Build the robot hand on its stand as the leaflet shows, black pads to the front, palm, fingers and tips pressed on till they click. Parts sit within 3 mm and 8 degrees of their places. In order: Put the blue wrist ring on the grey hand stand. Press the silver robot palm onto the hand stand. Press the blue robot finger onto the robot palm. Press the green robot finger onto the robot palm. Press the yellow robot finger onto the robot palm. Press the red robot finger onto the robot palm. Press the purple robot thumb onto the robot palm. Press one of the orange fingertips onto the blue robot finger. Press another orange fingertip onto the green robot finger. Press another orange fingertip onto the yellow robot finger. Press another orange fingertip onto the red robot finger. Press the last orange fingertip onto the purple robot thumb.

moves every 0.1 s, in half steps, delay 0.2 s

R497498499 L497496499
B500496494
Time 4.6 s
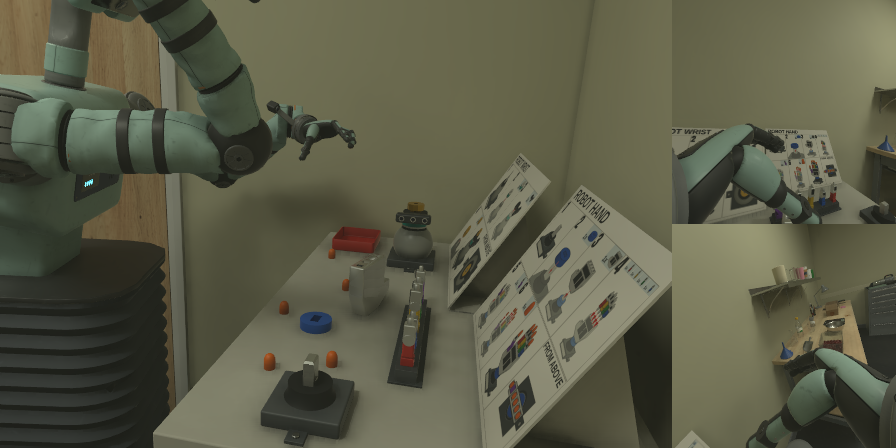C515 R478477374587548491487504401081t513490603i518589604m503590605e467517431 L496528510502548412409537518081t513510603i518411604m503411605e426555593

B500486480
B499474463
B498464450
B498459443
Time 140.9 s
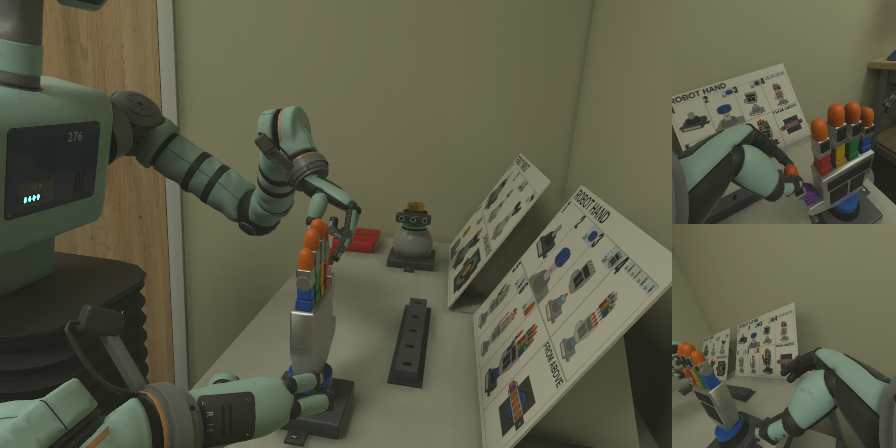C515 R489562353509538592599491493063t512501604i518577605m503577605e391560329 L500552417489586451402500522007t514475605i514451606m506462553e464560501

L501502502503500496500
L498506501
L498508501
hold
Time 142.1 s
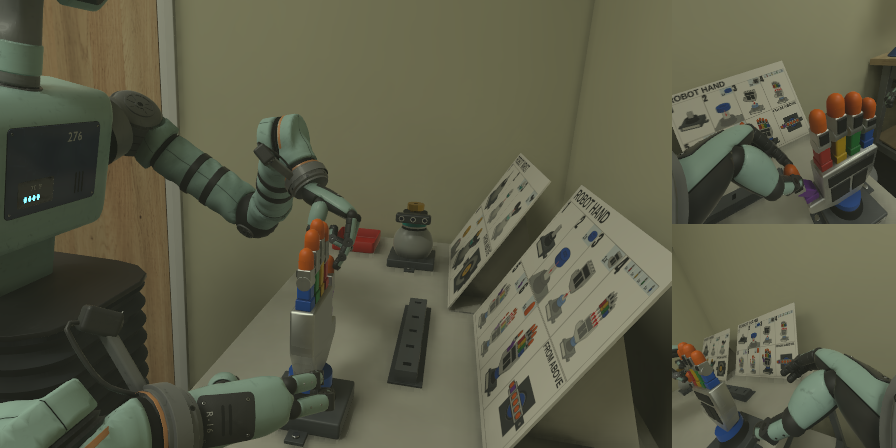C515 R489562353509538592599491493063t512501604i518577605m503577605e391560329 L501556417490587452402501522005t515474604i513451605m506463554e462562501

L496514502t500472488
hold
L498510501
hold
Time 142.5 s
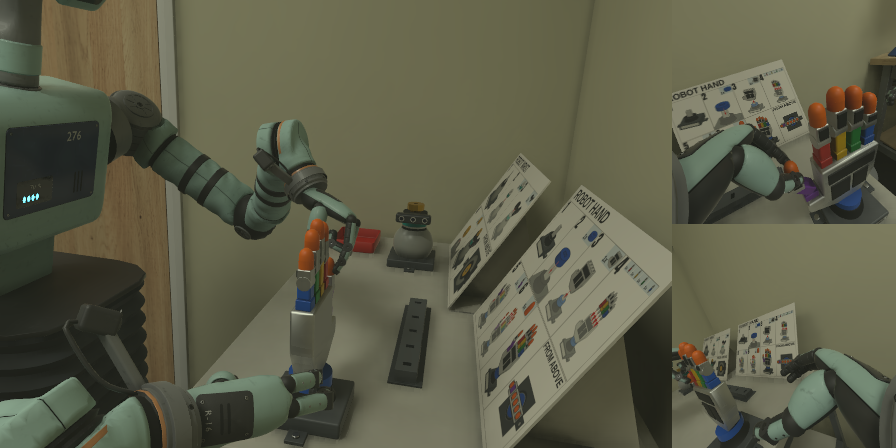C515 R489562353509538592599491493063t512501604i518577605m503577605e391560329 L501557417491587452402502521004t516473604i514451605m506463553e462562502

hold
L498502501
L498494501
L496494502
Lt499472487
L497496504t498479491i504523489m500499500
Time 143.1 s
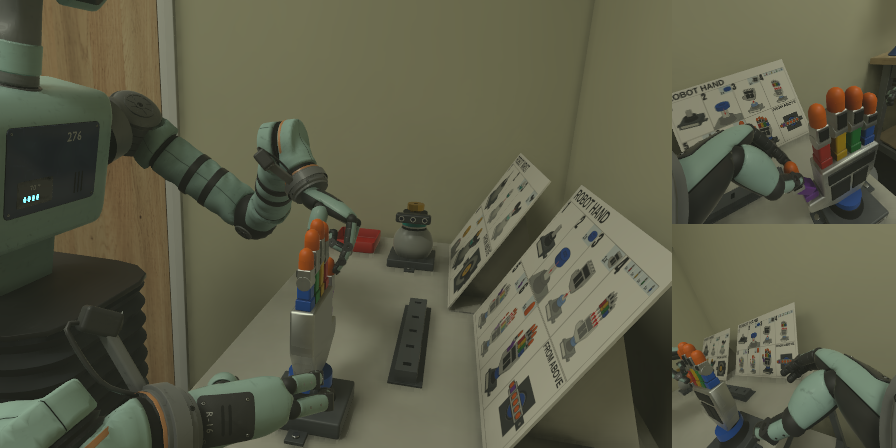C515 R489562353509537592599491493063t512501604i518577605m503577605e391560329 L501557417490587452402501521004t515474604i513452605m506463553e462562501

Lt499477491i505524489
Lt499475489i505527486
Lt500472488i506530484
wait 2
Lt499485495i503516494
L497498504t500499500i500499500
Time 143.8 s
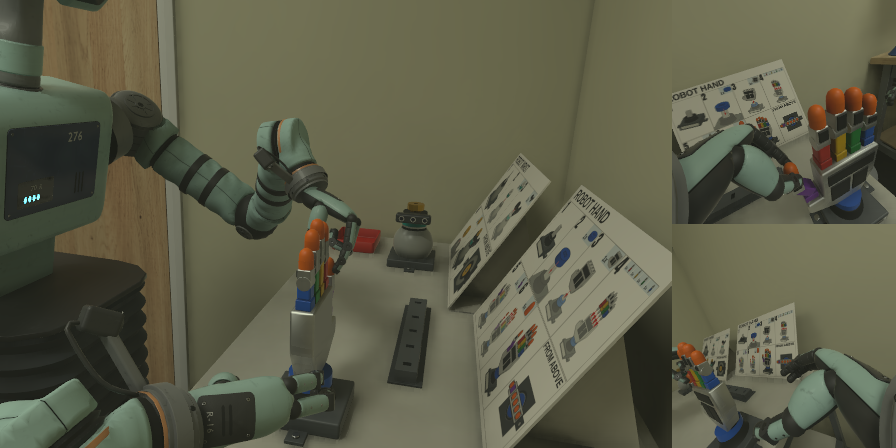C515 R489562353509538592599491493063t512501604i518577605m503577605e391560329 L501557417491587452402501521005t515474604i514451606m506462553e462562501

Lt500501500
Lt500501500i499499500
Lt499502499i499499499
Lt500502499i500498499
Lt499506500i500492499m500502503
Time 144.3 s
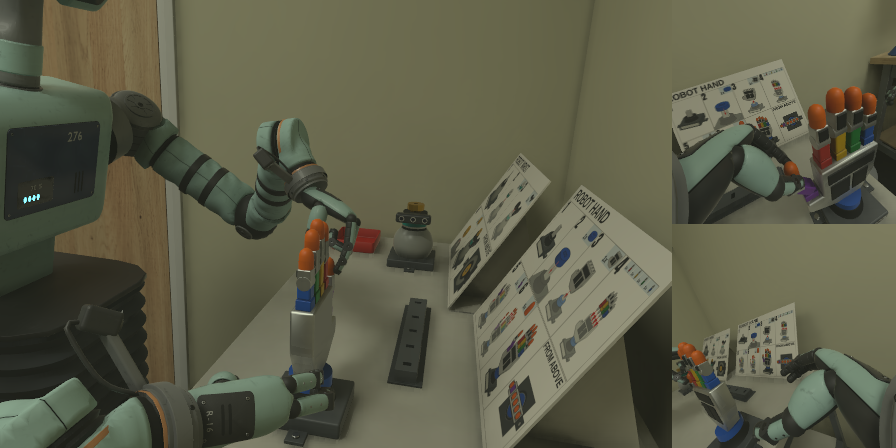C515 R489562353509538592599491493063t512501604i518577605m503577605e391560329 L501557417490587452402501522009t515476605i513449606m506462553e462562501

Lt499505500m500501503
Lt498502500i499495500m500500505
Li500499500m500500505
L499494503t499503500i500496500m500500505
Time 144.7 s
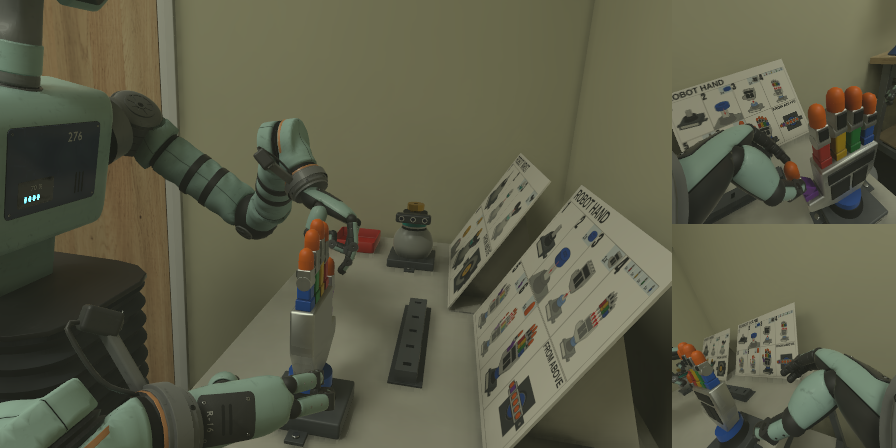C515 R489562353509538592599491493063t512501604i518577605m503577605e391560329 L501557417490587452402501522016t514481604i513442605m506463556e462562501

L499474503t499509500i500491500m500500502
L497452504t500510500i500490500m500500503
L490438511
L484426523
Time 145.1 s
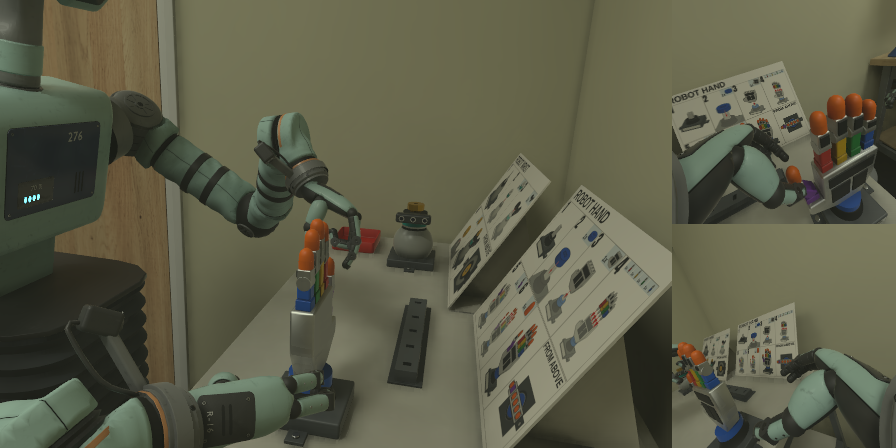C515 R489562353509538592599491493063t512501604i518577605m503577605e391560329 L501552417490587452402501522026t513487604i513434605m506463560e464559500

L477414535
L474408543
L475416541
L480432532
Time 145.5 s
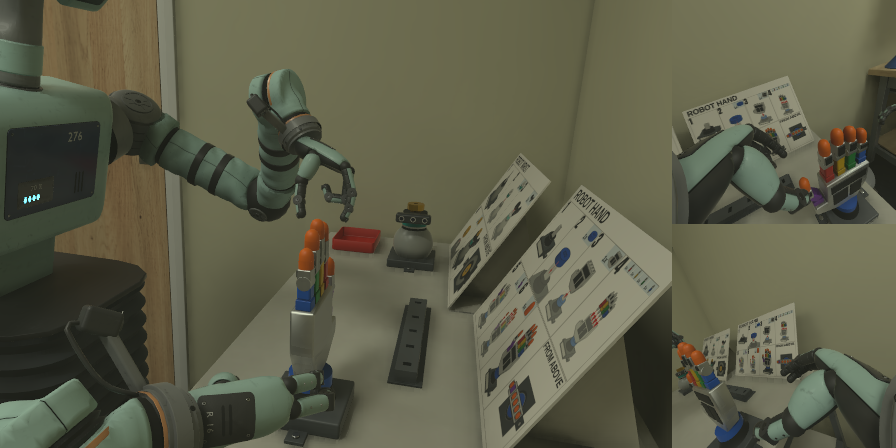C515 R489562353509537592599491493063t512501604i518577605m503577605e391560329 L496532425491587452402501521031t513491604i513431605m506463562e470549503

L489460519
hold
L497496504
hold
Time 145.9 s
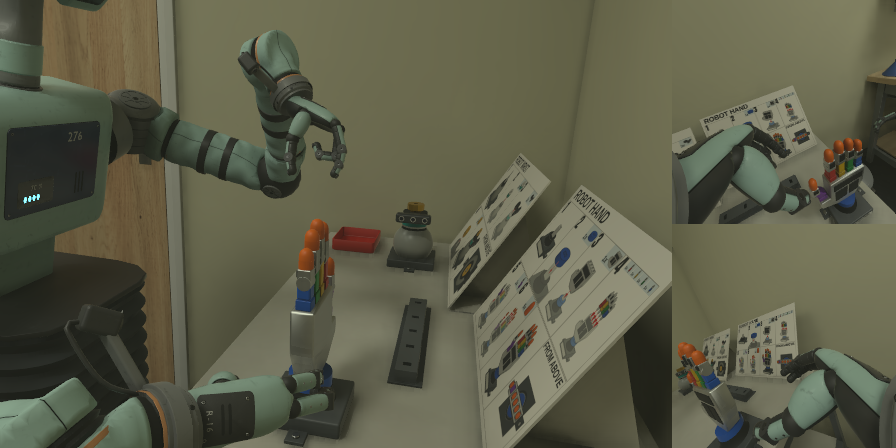C515 R489562353509538592599491493063t512501604i518577605m503577605e391560329 L494526428490587452402501521031t513491604i513431605m506463562e473541506

hold
hold
hold
hold
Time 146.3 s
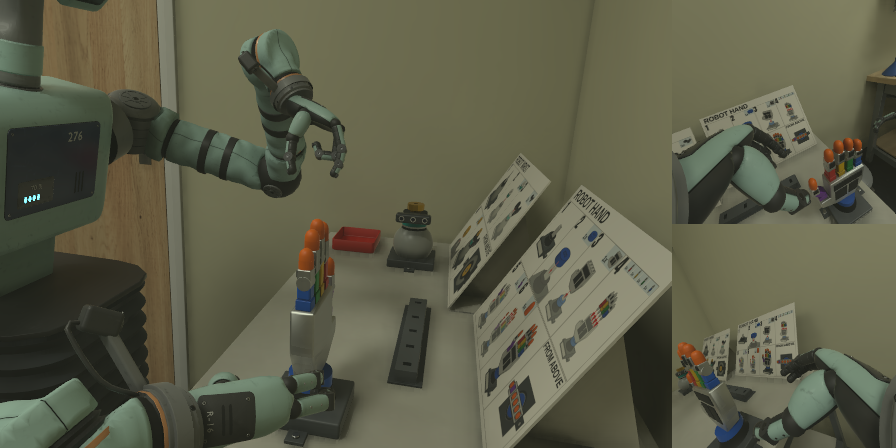C515 R489562353509538592599491493063t512501604i518577605m503577605e391560329 L494526428490587452402501522031t513491604i513431605m506463562e473541506

hold
hold
hold
hold
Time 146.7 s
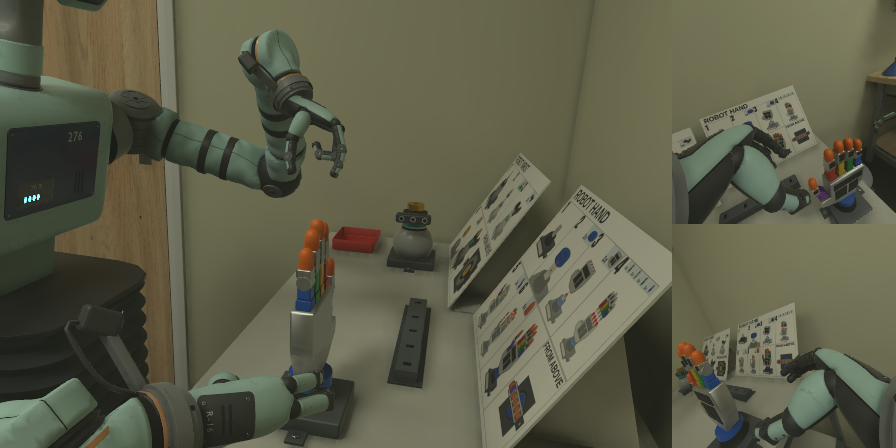C515 R489562353509538592599491493063t512501604i518577605m503577605e391560329 L494526428490587452402501522031t513491604i513431605m506463562e473541506

done
